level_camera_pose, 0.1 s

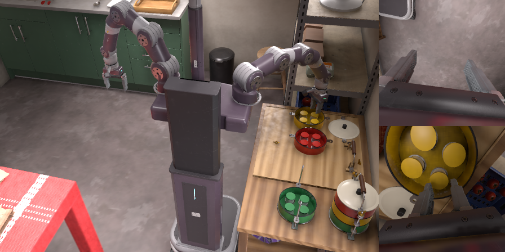R 639 1313 1572, 1 100 0, -41 0 91, 35. L -452 1129 1607, 0 100 0, -96 0 27, 94. Base. Camera 1396, -3 67 75, 100 5 0
R660828643501600500459500591035 L387782652500600500404500527094 B500500500

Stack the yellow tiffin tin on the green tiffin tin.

R658826647500600500481500598023
